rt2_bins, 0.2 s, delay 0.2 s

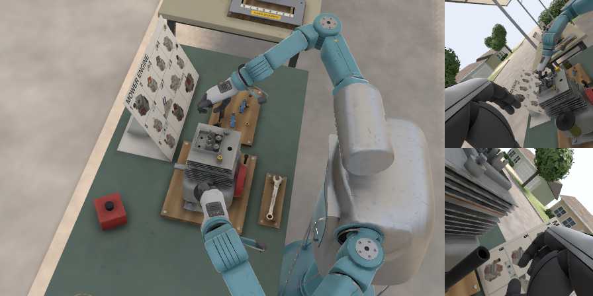R 545 -250 936, 28 4 -96, 83 49 26, 11, tips 17 28 106, 18 66 107, 6 44 74. L 479 211 1128, 13 -32 -94, -35 87 -34, 82, tips 15 2 125, 21 -96 126, 4 -96 125. Base. Camera 459 779 2169, 1 -59 -81, -99 -14 9

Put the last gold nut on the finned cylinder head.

0 102 106 105 123 141 152 225 128 128 128 128 128 128 128 128 128 128 128 128 128 128 128 36 128 128 128 128 128 128 128 128 128 128 128 128
